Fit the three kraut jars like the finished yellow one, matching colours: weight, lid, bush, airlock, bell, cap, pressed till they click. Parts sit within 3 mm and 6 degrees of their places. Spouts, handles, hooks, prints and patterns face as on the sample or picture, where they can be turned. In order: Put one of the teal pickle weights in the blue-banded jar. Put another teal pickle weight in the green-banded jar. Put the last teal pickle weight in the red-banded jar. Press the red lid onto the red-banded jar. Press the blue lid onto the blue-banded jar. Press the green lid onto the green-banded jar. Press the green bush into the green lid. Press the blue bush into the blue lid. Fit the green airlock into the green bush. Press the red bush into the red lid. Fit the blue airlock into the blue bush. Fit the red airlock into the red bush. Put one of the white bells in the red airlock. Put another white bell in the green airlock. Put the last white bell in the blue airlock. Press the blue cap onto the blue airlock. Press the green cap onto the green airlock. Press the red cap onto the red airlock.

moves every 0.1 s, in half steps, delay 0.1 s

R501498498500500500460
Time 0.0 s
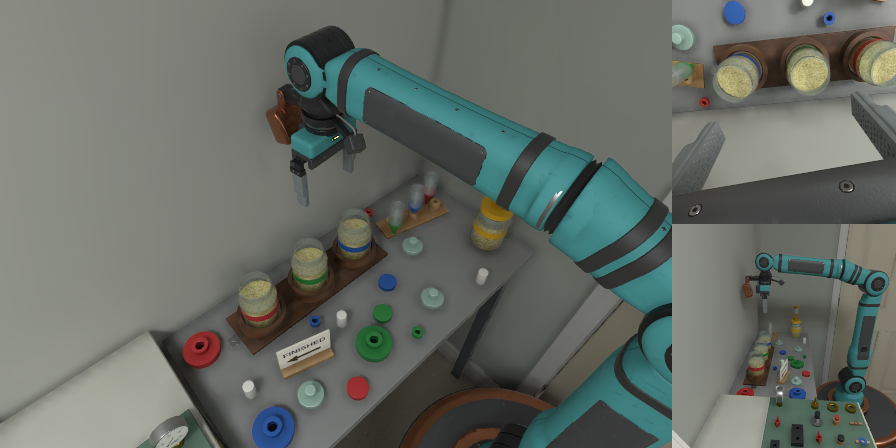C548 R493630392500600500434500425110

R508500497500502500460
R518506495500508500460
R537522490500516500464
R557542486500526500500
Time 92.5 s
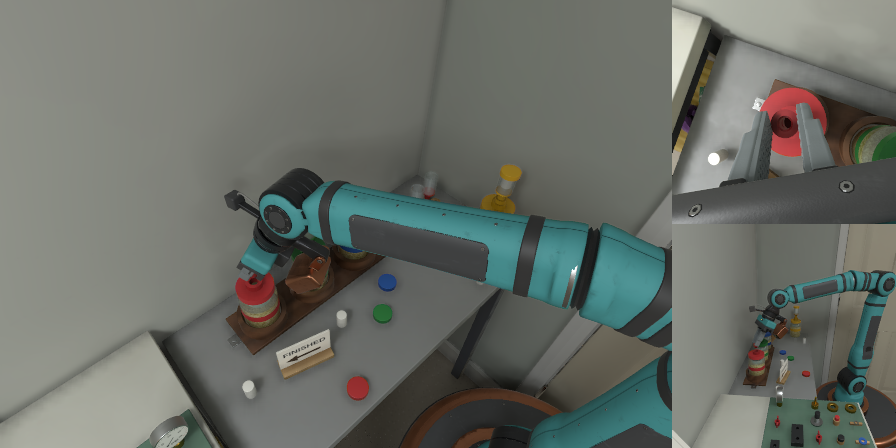C548 R455658366453587514528500596023

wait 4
R502498501
hold
hold
R504508500
R504520500
R504528500
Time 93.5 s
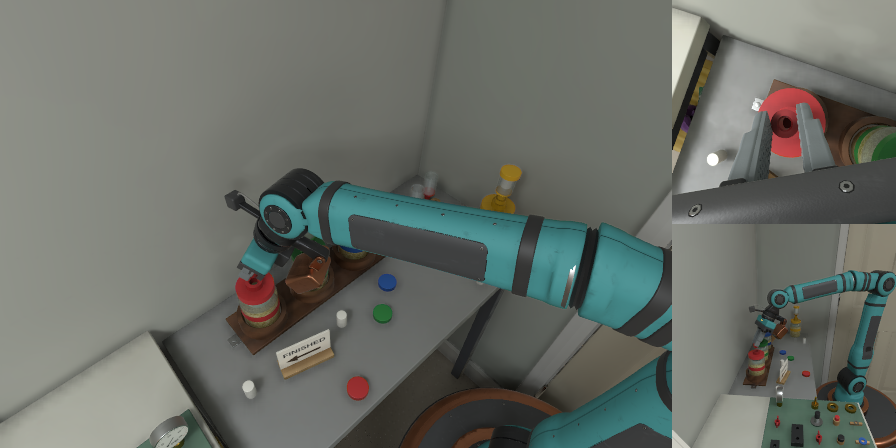C548 R455660366453587514528500596023

R503528499
R501526498
R500524500
R498524499
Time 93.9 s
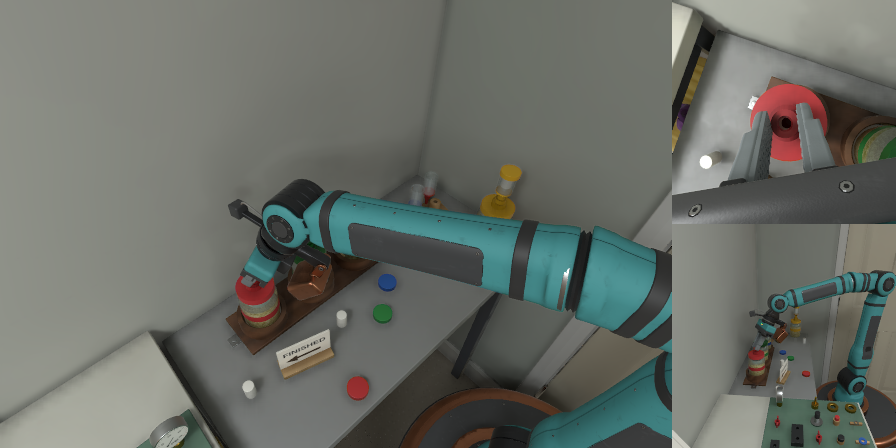C548 R455665366453587514528500596023

R497522501
R497524501
hold
hold
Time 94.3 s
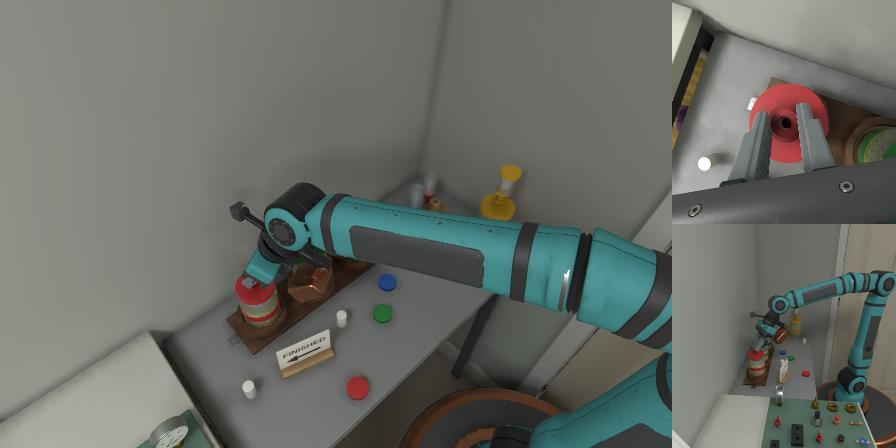C548 R455665366452586514528500596023

R500508500
R503496499
R503494499
hold
hold
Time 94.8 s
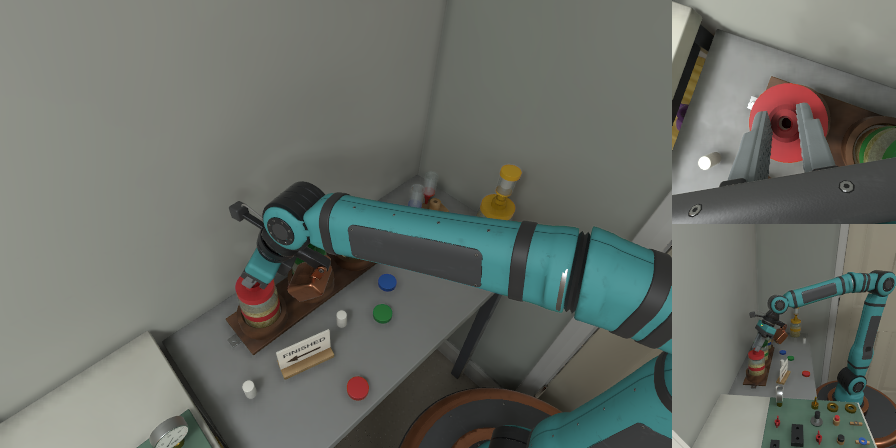C548 R455665366453587514528500596023

R503496499500500500515
hold
R503498499
hold
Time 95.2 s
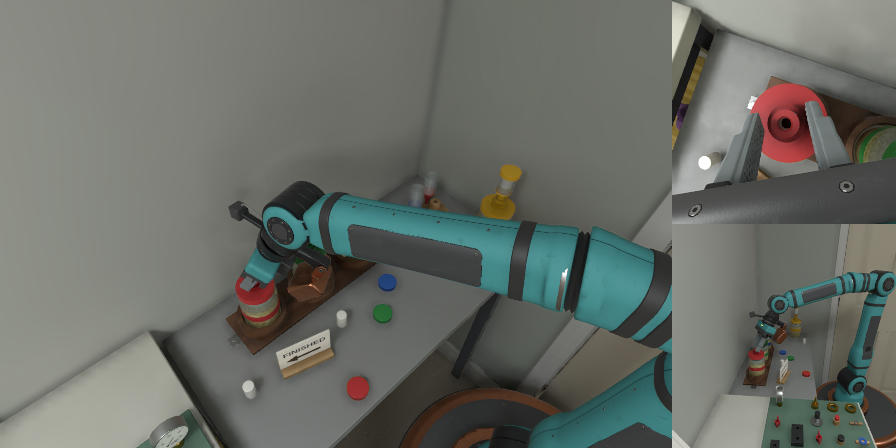C548 R455665366453587514528500596038

hold
hold
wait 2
R503484499
R506470501
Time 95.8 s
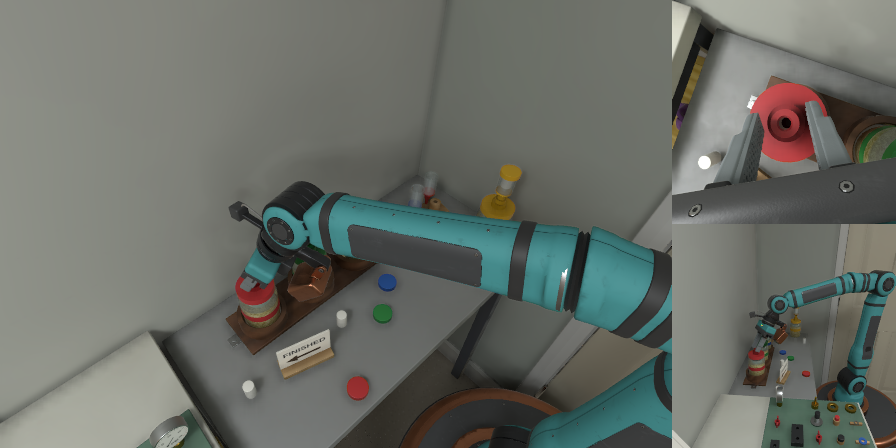C548 R455665366453587514528500596038

R523460502
R545462502
R579470504
R606484507
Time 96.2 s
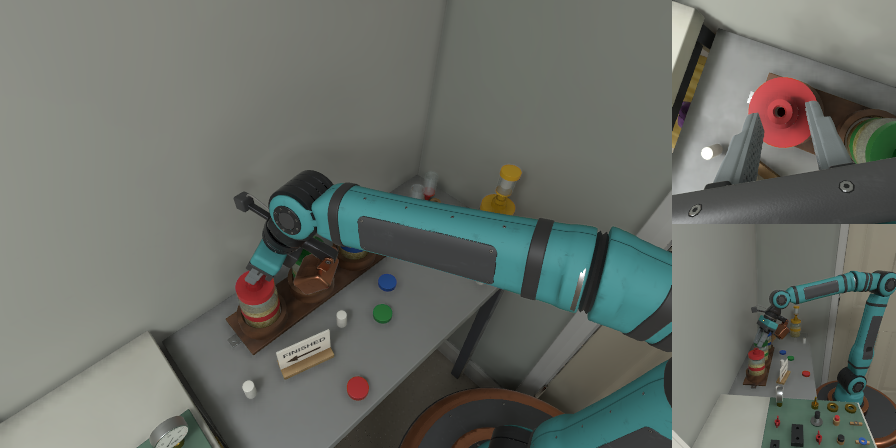C548 R462659367453587514528500596038

R626498512501498498500
R630508518
R627512530499496493500
R620514544498496490518
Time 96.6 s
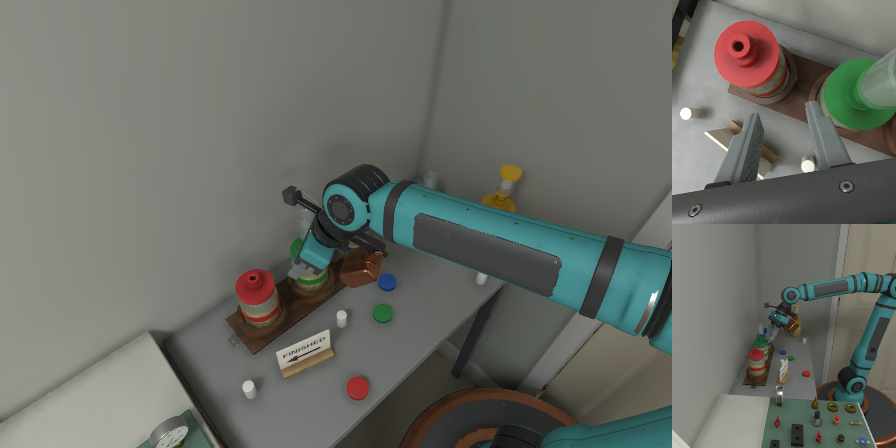C548 R484659370453587513527500596038

R612514558497494488500
R605514570498492486500
R596514579496490483500
R589512587497488481500
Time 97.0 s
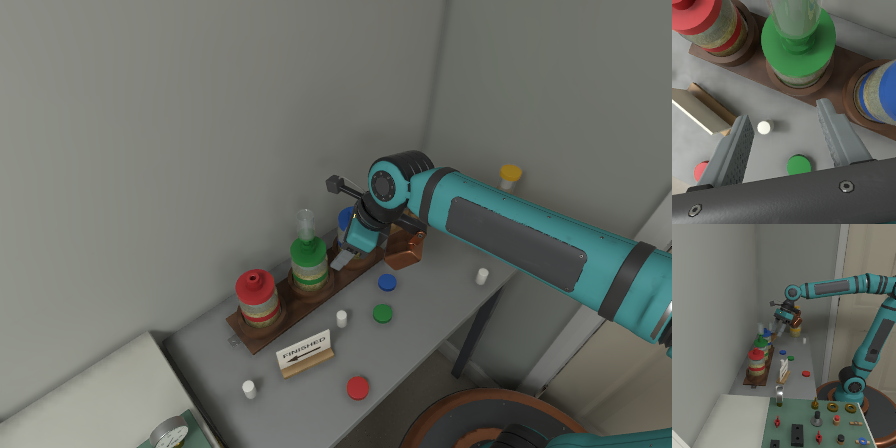C548 R502662381459591509522500598056

R582514593497488481500
R576512597498488479500
R573512598498488479500
R570512599496488479500
